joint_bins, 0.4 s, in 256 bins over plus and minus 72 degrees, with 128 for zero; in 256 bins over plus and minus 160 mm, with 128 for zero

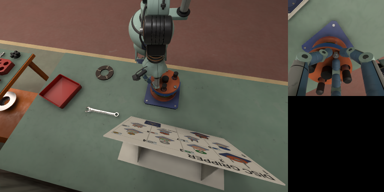R joints 2 19 100 0 52 167, 470 -13 122, 0 0 -100, -98 -20 0, 18, tips 0 -17 146, 14 9 146, -15 9 147. Torso joints 224. Base. Camera 806 -47 614, -48 -2 -88, 1 100 -2

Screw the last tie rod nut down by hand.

128 128 128 128 128 53 33 128 128 128 128 128 128 128 128 128 128 128 128 128
